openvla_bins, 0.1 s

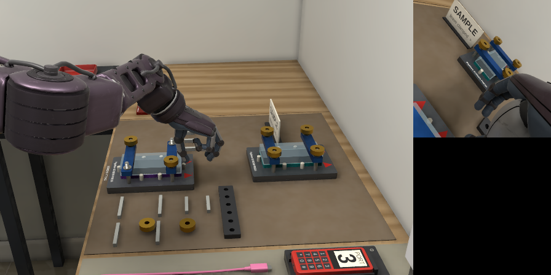R -18 35 923, 1 88 48, 96 -15 25, 32, tips 13 19 104, 20 63 105, 5 63 105, -8 33 55, -18 32 50. Base. Camera 537, -2 -88 -48

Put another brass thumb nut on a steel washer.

119 130 125 128 128 128 108 129 127 128 128 128 128 128 128 128 128 128 128 128 128 128 128 128 128
